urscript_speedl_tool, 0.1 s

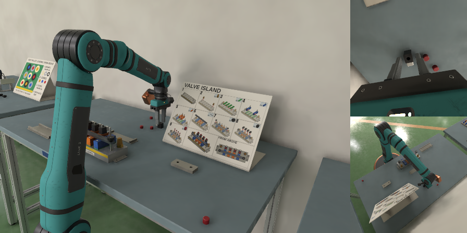R -62 431 1240, 0 100 0, -61 0 -79, 36. Camera 469, 1 31 95, 100 -4 0

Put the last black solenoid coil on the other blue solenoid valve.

speedl(in_tool([-0.004, 0.001, 0.017, 0.00, 0.00, 0.00]), a=5)
rq_move(171)
